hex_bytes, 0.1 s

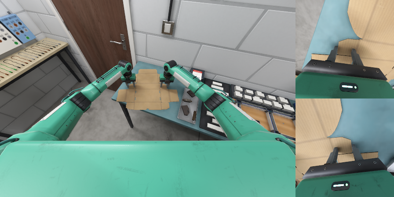R 145 657 570, -6 100 0, 100 6 -1, 46. L -145 656 572, 8 100 -1, 100 -8 1, 46. Base. Head 0 56. Camera 671, 0 83 56, 100 0 0

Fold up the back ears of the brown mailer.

84181B7F080080080097F84B825802800800800989800800800800800
